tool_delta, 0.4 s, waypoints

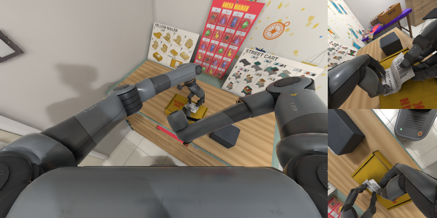R 146 543 334, 42 24 88, -5 97 -24, 0, tips 17 39 123, 24 53 125, 6 51 124, -13 47 121. L 192 569 401, -4 99 -9, -93 0 37, 30, tips 17 -23 124, 26 -69 125, 6 -68 124, -15 -70 121. Base. Head 0 58. Camera 665, 0 85 53, 100 0 0

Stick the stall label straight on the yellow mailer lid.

R500500501500500500503t500498500i500504500m500503500r500503500 L499503507500501499499t499498500i500500500m500497503r500500500 B500500500
